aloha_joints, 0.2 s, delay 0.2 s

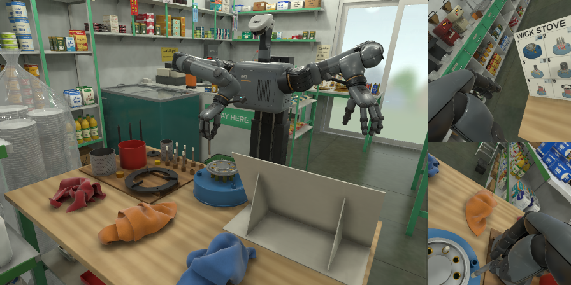R joints 96 39 -82 95 -118 85 -85, 553 23 235, 2 -2 -100, 95 -30 3, 0, tips 17 38 123, 24 54 125, 6 53 125, -14 42 56. L joints 71 139 -74 116 -91 59 -132, 399 522 332, 0 0 -100, -70 -71 0, 96, tips 17 13 122, 29 -106 123, 6 -107 125, -18 -107 121. Torso joints 684. Camera 1417 636 579, -78 -53 -33, -57 82 2
[1.235, 2.418, -1.300, 2.031, -1.596, 1.030, -2.298, 1.00, 0.017, 0.013, 0.122, 0.029, -0.106, 0.123, 0.006, -0.107, 0.125, -0.018, -0.107, 0.121, 1.667, 0.685, -1.438, 1.654, -2.057, 1.488, -1.484, 0.00, 0.017, 0.038, 0.123, 0.024, 0.054, 0.125, 0.006, 0.053, 0.125, -0.014, 0.042, 0.056, 0.684]

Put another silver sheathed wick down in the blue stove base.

[1.235, 2.418, -1.299, 2.032, -1.595, 1.031, -2.297, 1.00, 0.017, 0.013, 0.122, 0.029, -0.106, 0.123, 0.006, -0.107, 0.125, -0.018, -0.107, 0.121, 1.712, 0.423, -1.424, 1.357, -2.073, 1.471, -1.540, 0.00, 0.018, 0.048, 0.120, 0.024, 0.049, 0.123, 0.006, 0.048, 0.122, -0.013, 0.042, 0.056, 0.684]
